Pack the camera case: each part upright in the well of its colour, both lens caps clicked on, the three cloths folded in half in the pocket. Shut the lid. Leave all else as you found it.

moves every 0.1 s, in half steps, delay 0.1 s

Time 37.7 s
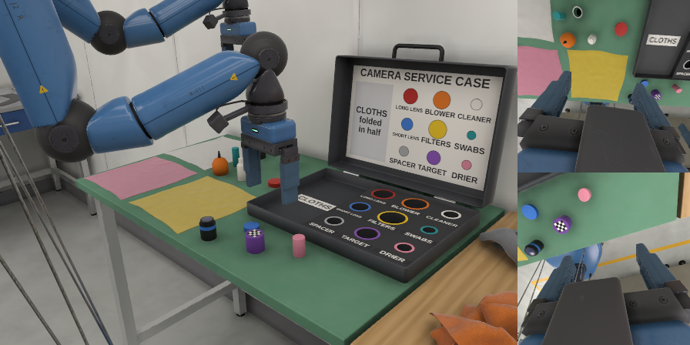C521 R502581437500600500558500419094e426543422 L487548550500600500558500419094e415515527

hold
B501499503
B502498511
L500500500 B504496521
B506493531
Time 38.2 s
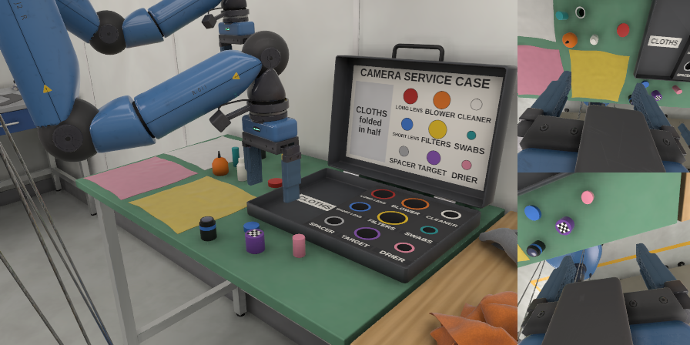C521 R504581443500600500562500421094e428543424 L484548555500600500562500421094e413515528

B509491541
B511490550
B512488558
B513487565
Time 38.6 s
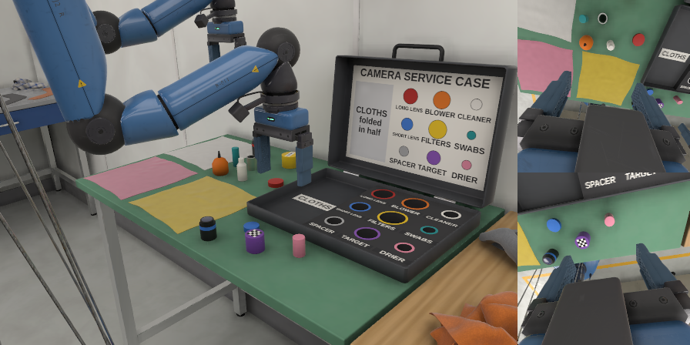C521 R510581461500600500572500430094e438543433 L475548569500600500572500430094e408515534

B515486571
B516485574
B516485577
B517485578
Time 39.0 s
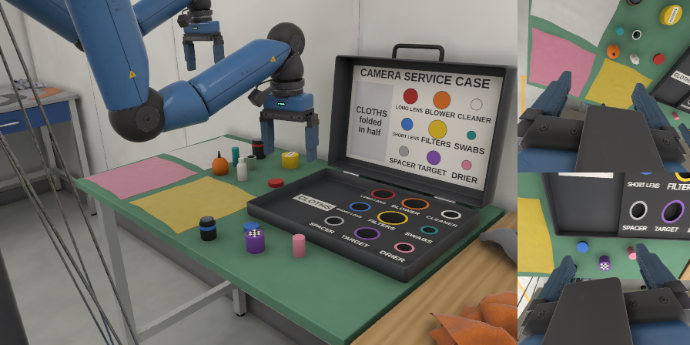C521 R513581492500600500586500448094e450543448 L455548590500600500586500448094e397515540

B517485578
B516485575
B515486572
B514486568
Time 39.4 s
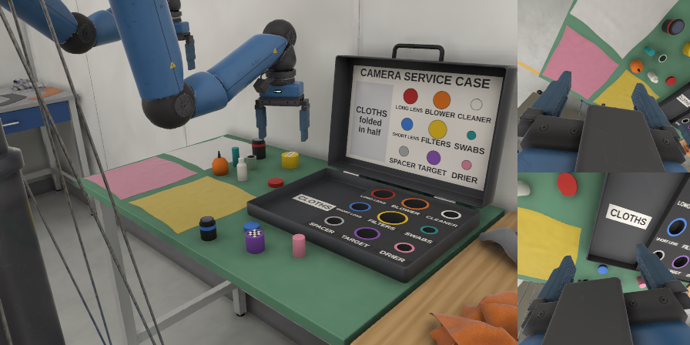C521 R509581525500600500595500470094e458543467 L430548606500600500595500470094e386515545

B512488561
B511489553
B509491545
B507493536
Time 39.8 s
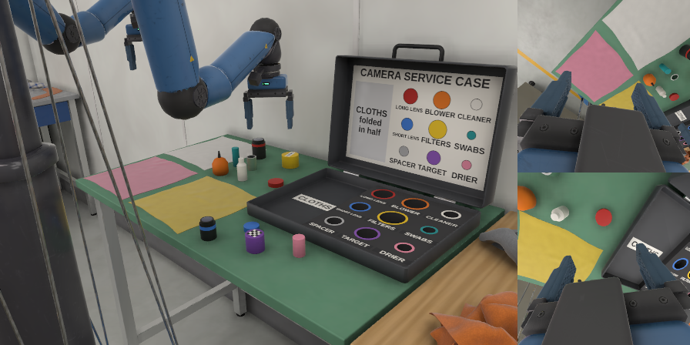C521 R502581547500600500599500486094e461543482 L410548614500600500599500486094e377515546

R500498498 B505495525
B503496515
hold
hold
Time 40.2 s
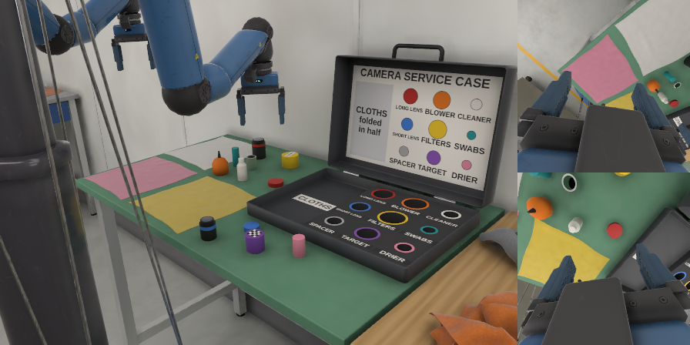C521 R499581554500600500600500491094e462543486 L404548616500600500600500491094e374515546

B500500500
R500504500 L500504498
R500518500e500518500 L498520500e500518500
R500536500e500536500 L498536502e500536500
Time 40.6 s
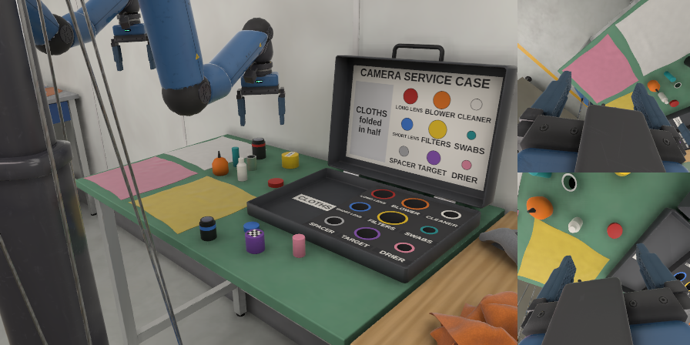C521 R499584553500600500600500491094e461545486 L404551615500600500600500491094e374516545

R500548500e500544498 L500548500e500544500
R500548502e500542498 L502546500e500542498
R500542500e500540500 L500542500e500540500
R500540498e500540500 L500540500e500540500
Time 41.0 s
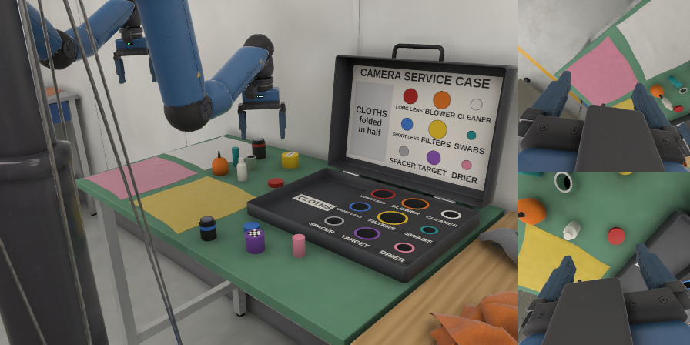C521 R499593554500600500600500491094e461554486 L404561616500600500600500491094e374526545

R500540498e500540500 L500540498e500540500
R498536500e500540500 L500536498e500540500
R498522500e503538504 L500522500e501536504
R500508500 L500508500
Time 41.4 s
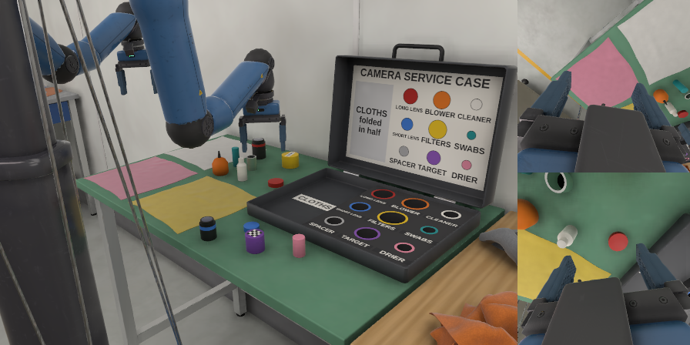C521 R499601554500600500600500491094e461563486 L404568615500600500600500491094e374535546

L500500500
hold
hold
hold
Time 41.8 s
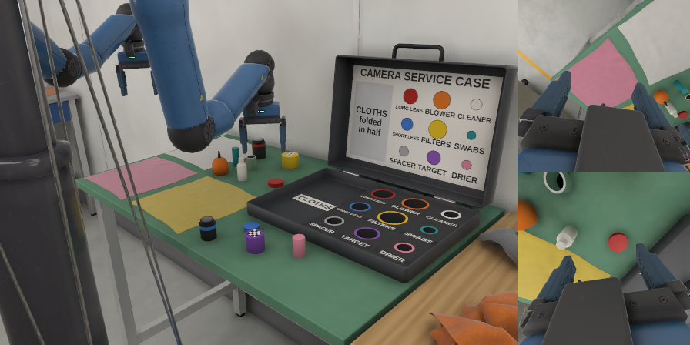C521 R499601554500600500600500491094e462563486 L404568615500600500600500491094e374535546

R499500516500506500500
R498502535500516500494
R498502555500524500500
R497502572500530500489
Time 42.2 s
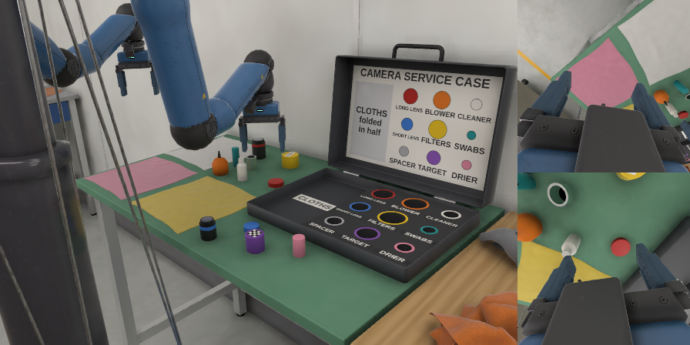C521 R499601561500600500598500480094e464562492 L404568615500600500600500491094e374535546

R496500578500532500500
R496500576500532500485
R498500576502532500500
R498500576502532500495
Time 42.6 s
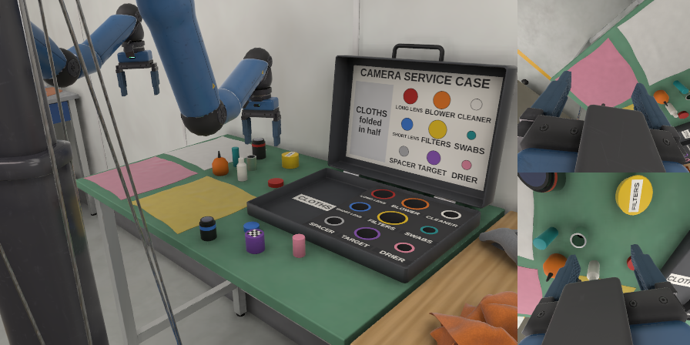C521 R498601578500600499590500457079e468558506 L404568616500600500600500491094e374535546

R496500576502532500500
R496500576500532500496
R498500578500532500500
R498500576502532500500
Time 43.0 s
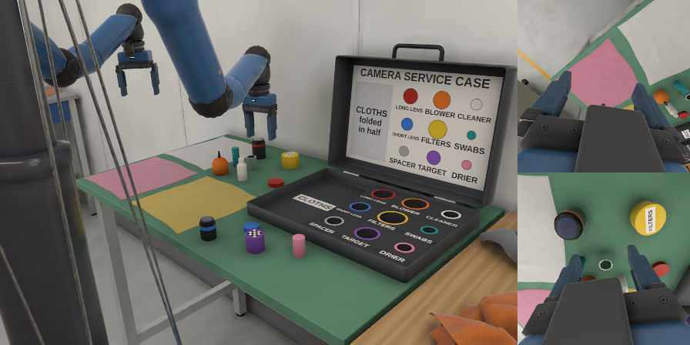C521 R497602595500600499577499436070e471550520 L404568616500600500600500491094e374535546

R497500560502526500500
R498500541502518500500
R498498521
R499498506502502500497
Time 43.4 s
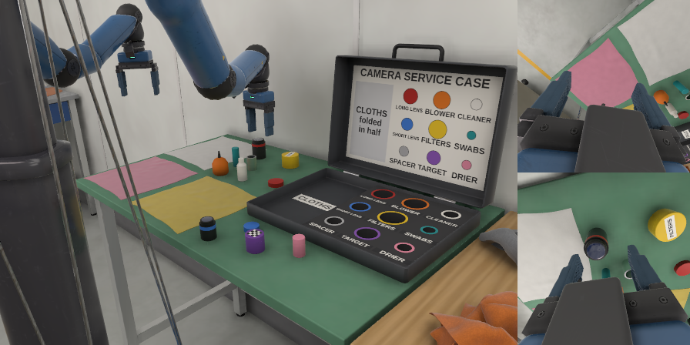C521 R497602605500600499567499425070e472544529 L404568616500600500600500491094e374535546

R500500500502500500497
hold
hold
hold
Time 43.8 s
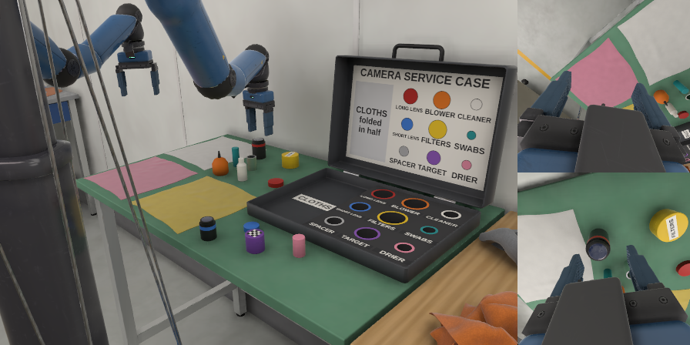C521 R497602605501600500567500425067e472545529 L404568616500600500600500491094e374535546

hold
R498508500
R494518503498500502495
R491530508
R492538510
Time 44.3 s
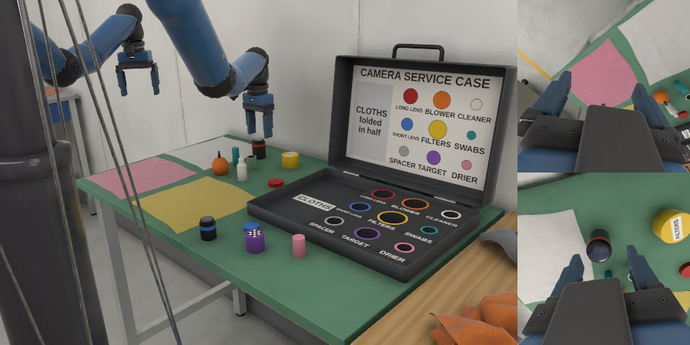C521 R496606606499600499567500425067e472544530 L404568615500600500600500491094e374535546

R495544505
R496544501
R498534500
R500522500
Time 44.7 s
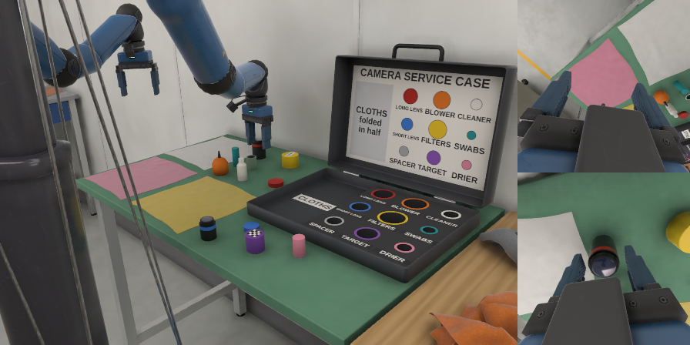C521 R495615607499600499567500425062e472542532 L404568616500600500600500491094e374535546

R500510500
R500502500
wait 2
R500500498500500500460
R500500498500500500460
R500500500500500500460
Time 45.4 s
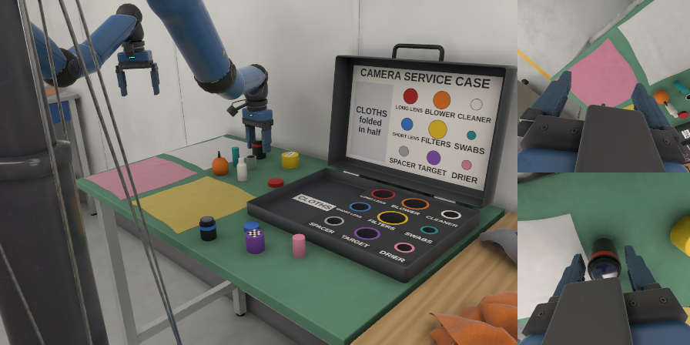C521 R495617607499600499567500425061e472542532 L404568616500600500600500491094e374535546

hold
R500498500500500500460
R500498498500500500490
R500498500500500500490
R500498500500500500490
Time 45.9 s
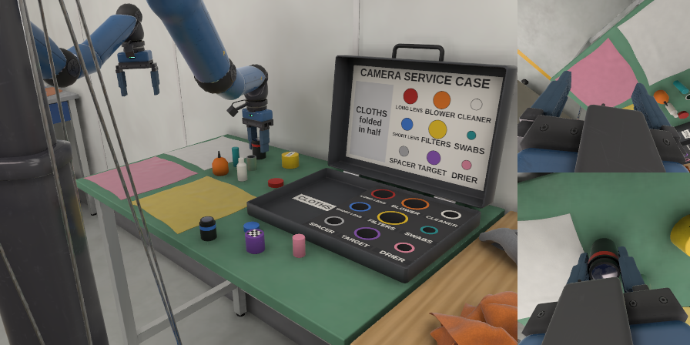C521 R495617607499600499567500425044e472542532 L404568616500600500600500491094e374535546

hold
hold
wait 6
R500478498
R501456494
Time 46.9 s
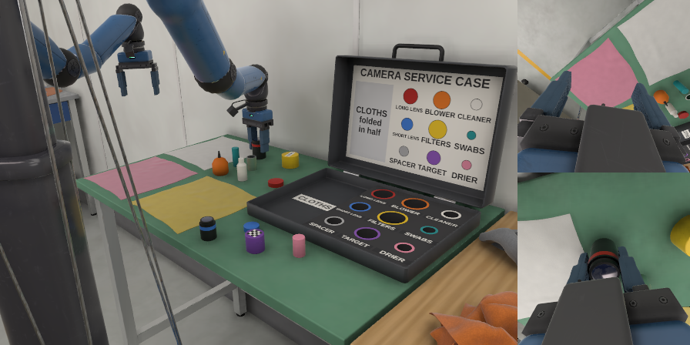C521 R495615607499600499567500425044e472542532 L404568616500600500600500491094e374535546

R505440481502502500500
R509436464
R522452443
R531476427
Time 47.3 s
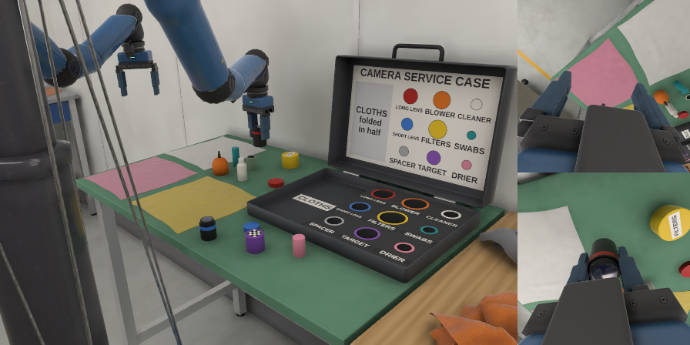C521 R497603599500600501566501425044e472548523 L404568616500600500600500491094e374535546

R536492418
R537498418
R537498418
R536498418
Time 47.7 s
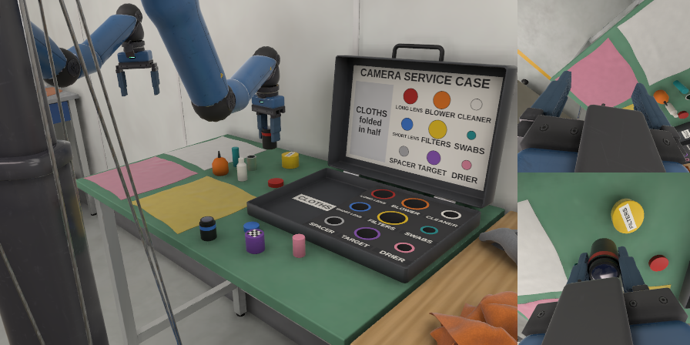C521 R505602581499600501566501425044e472556510 L404568616500600500600500491094e374535546

R536498418
R536500420
R536500420
R538498420
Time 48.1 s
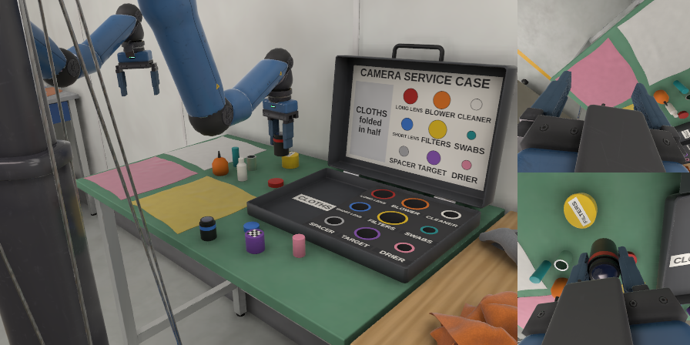C521 R513602564499600501566501425044e471560498 L404568616500600500600500491094e374535546

R538498420
R540498419
R545498424
R552500429500500498500
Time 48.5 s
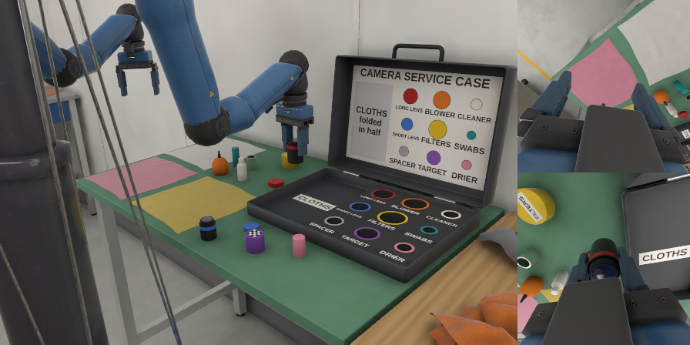C521 R523601546499600501566501425043e469562490 L404568616500600500600500491094e374535546

R559500436
R564500439
R569500442
R569500444
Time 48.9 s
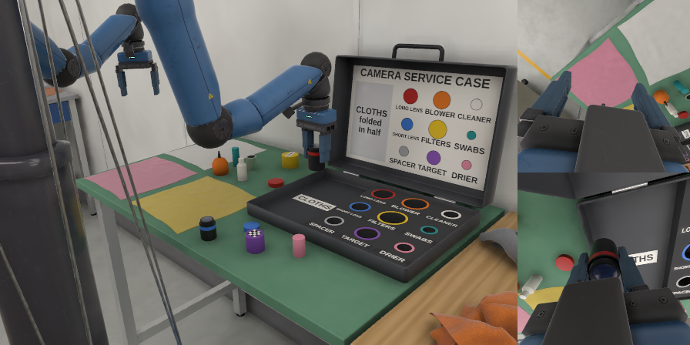C521 R537602532500600501566501425043e473562487 L404568616500600500600500491094e374535546

R569498446
R569498444
R569498444
R569500444
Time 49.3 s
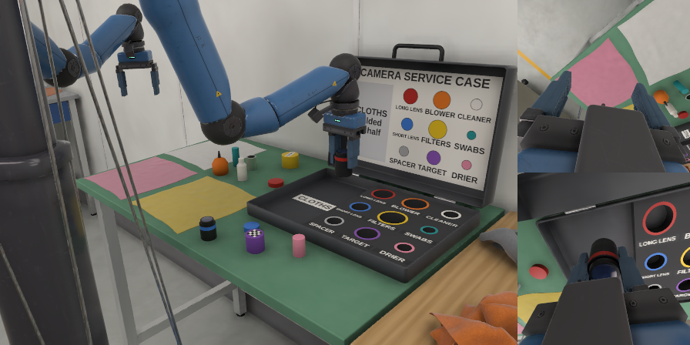C521 R552602520500600501566501425043e481560487 L404568616500600500600500491094e374535546

R569500444
R567498447
R553498457
R537498469
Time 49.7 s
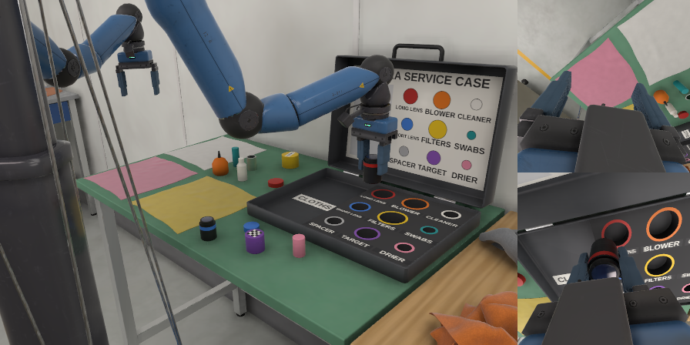C521 R566602509500600501566501425043e491556486 L404568616500600500600500491094e374535546

R519498482
hold
hold
hold
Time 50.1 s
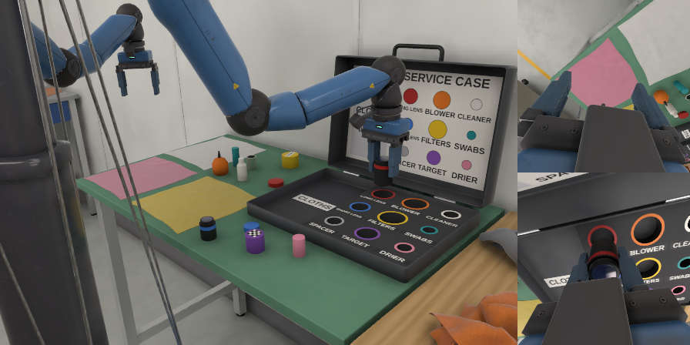C521 R569602507500600500566500425043e493556485 L404568616500600500600500491094e374535546

hold
hold
R500506502
R503514504
R505522505500498500500
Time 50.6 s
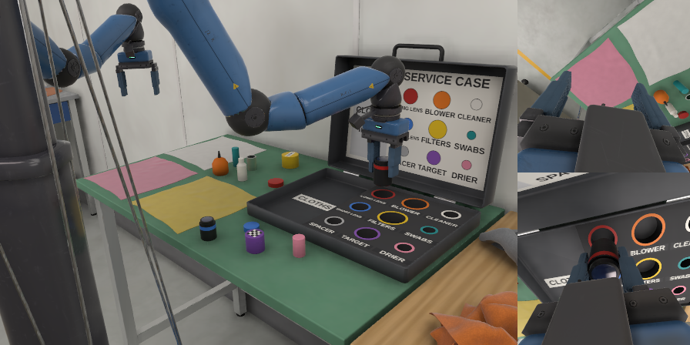C521 R569604507500600500566500425043e493556485 L404568615500600500600500491094e374535546

R505526507
R501524504
R500518500
R500508500
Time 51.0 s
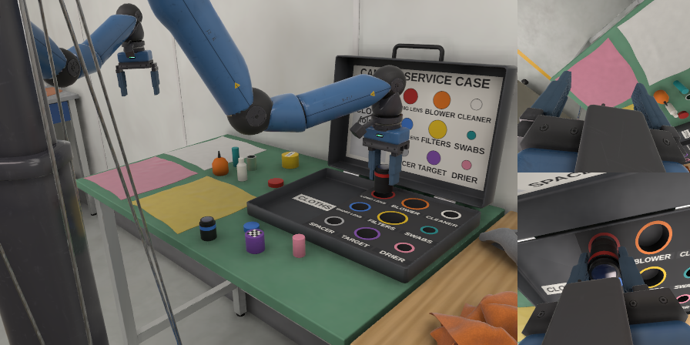C521 R570609508500600500567500425043e493555486 L404568616500600500600500491094e374535546

hold
hold
R498502500498500500500
R500506500
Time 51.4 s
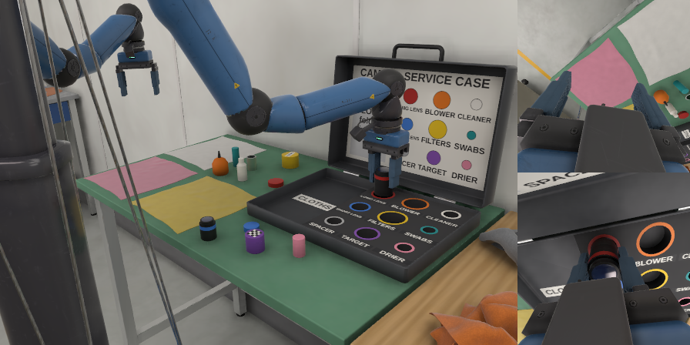C521 R569610508500600500567500425043e493555486 L404568616500600500600500491094e374535546

R500508500
R500508498
R500508498
R498508498
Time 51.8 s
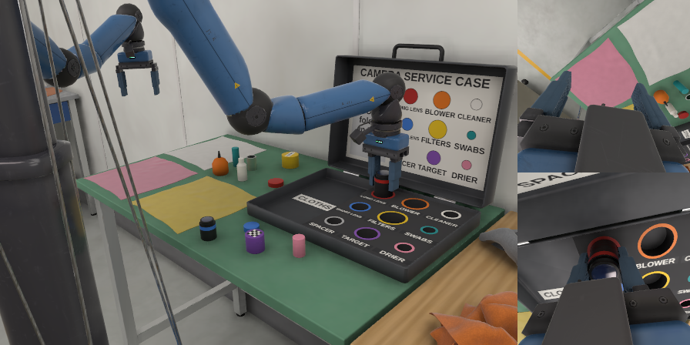C521 R570612508500600499567500425043e493555486 L404568616500600500600500491094e374535546

R498510500
R500510500
R500508500
R500508500
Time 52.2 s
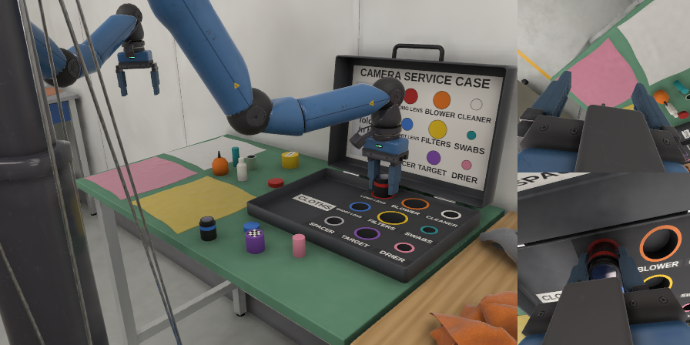C521 R570615508500600499567500425043e493555486 L404568616500600500600500491094e374535546

R500510500
R500508500
R500498500
hold
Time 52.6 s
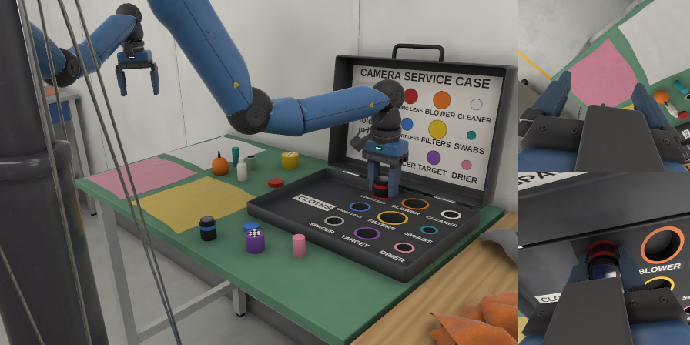C521 R569616508500600499567500425043e493555486 L404568615500600500600500491094e374535546

hold
hold
hold
hold
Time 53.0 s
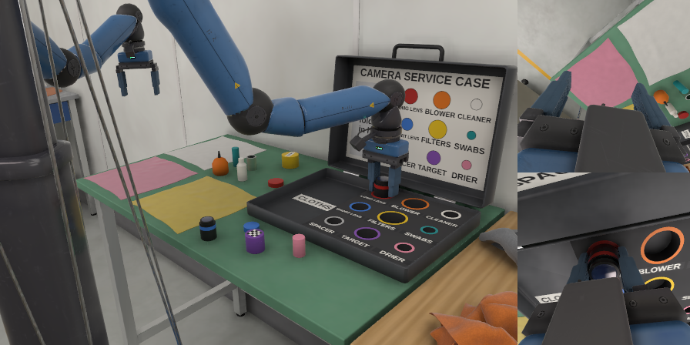C521 R570616508500600499567500425043e493555486 L404568616500600500600500491094e374535546

R500498498500500500515
R500500500
hold
hold
hold
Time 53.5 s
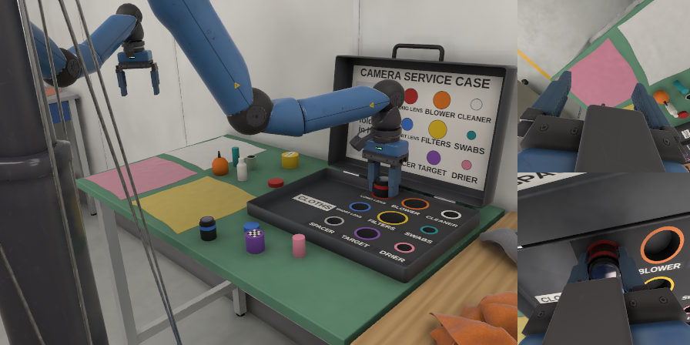C521 R569616508500600499567500425057e493555486 L404568615500600500600500491094e374535546

hold
hold
hold
R500486498
R498472498
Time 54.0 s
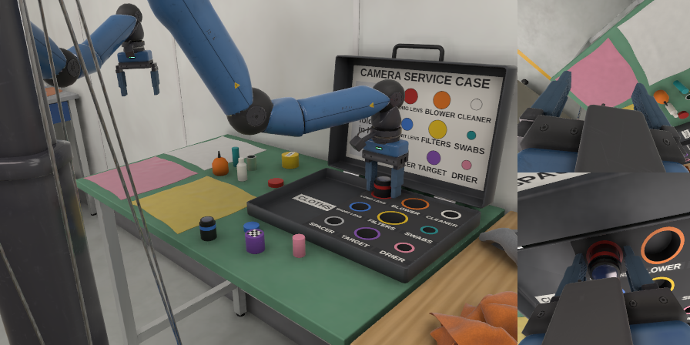C521 R570614508500600499567500425058e493555486 L404568616500600500600500491094e374535546

R496456499502502500500
R494448499
R492454500
R492468500
